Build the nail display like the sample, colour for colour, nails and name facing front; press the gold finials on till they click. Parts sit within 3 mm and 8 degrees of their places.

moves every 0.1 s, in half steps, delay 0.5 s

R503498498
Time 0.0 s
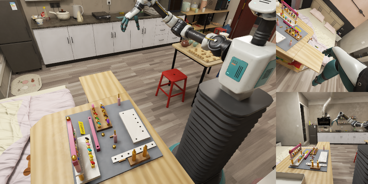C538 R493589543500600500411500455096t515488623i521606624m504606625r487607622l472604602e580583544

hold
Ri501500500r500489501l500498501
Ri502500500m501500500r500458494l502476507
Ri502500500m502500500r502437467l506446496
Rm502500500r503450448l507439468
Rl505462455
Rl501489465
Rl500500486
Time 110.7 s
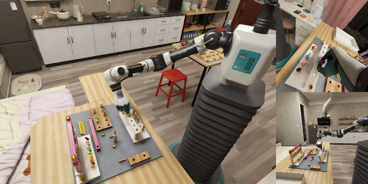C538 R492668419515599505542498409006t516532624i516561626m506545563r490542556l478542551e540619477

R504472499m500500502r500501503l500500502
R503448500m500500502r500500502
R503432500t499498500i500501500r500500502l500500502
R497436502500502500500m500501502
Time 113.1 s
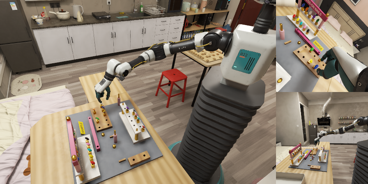C538 R456666438502600498423501436017t515524624i515569626m507544574r490540566l479539560e542611496

hold
R504508499501502502500
R504520499
R503538498
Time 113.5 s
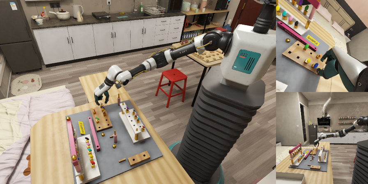C538 R452675440500600500409500458017t515524624i515569626m507544574r490540566l479539560e545620490

R503548498
R503546498
R503534500t500504500i500494500
R502516499
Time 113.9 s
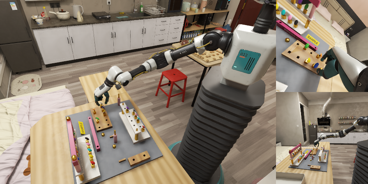C538 R452677440500600500409500459017t515524624i515569626m507544574r490540566l479539560e545620489

Rt500504500i500494500
R503498500t500504500i500493500
Ri501494500
R503496500t500504500i501493499
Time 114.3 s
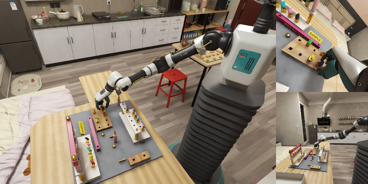C538 R452685440500600500409500459017t515524624i515569626m507544574r490540566l479539560e547625484

Rt500504500i500498499
Rt501502499i501494498
Rt501507498i502489497m500500498r500500498l500501498
Rt501512496i503484495m500500497r500500497l501500497
